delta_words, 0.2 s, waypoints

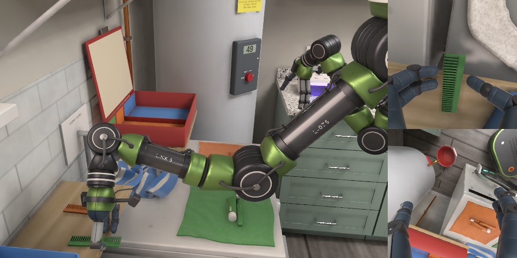R 388 435 1247, -16 98 13, 31 18 -93, 126, tips 0 -75 146, 12 74 147, -12 74 147. L -199 572 607, -1 100 0, -2 0 -100, 40, tips 0 29 129, 12 -28 131, -12 -28 131. Base. Camera 628, 0 42 91, 100 -1 0

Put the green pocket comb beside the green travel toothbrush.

R right 0i500500500m500500500 L right 15 near 1 tipaway 0 open 1t500500500i500500500m500500500 B500500500
